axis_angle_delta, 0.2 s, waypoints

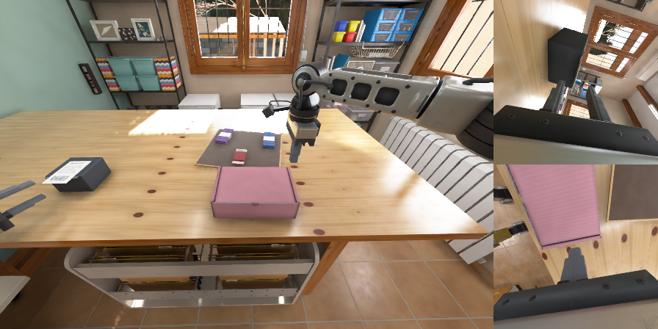R 527 -136 160, 0 0 -100, 100 0 0, 0. L 469 624 81, 94 -32 -11, 12 0 99, 40. Base. Head 0 38. Camera 127 0 449, 79 0 -62, 0 -100 0

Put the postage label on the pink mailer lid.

right position: 0.0 0.0 0.0
left position: 0.0 -0.1 0.0; rotation: 0.09 0.95 -0.29 0.1
base: 0.0 0.0 0.0
